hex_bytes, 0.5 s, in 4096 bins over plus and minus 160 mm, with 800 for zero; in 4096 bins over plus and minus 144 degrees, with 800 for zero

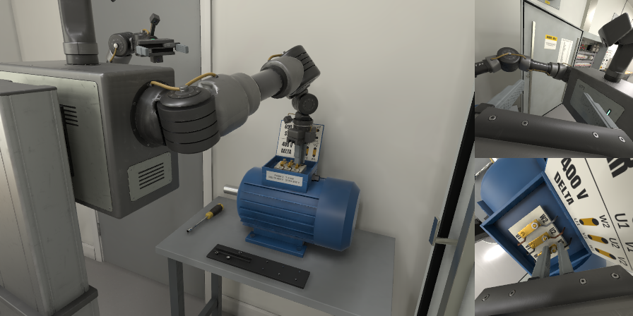R 232 398 1111, 0 100 0, 73 0 68, 15. L -208 28 1011, 53 7 -85, -85 6 -52, 110. Base. Camera 701, 1 33 94, 100 -2 0

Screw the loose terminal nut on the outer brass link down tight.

8077FC8067FE800786FF0800800800800800800000800800800
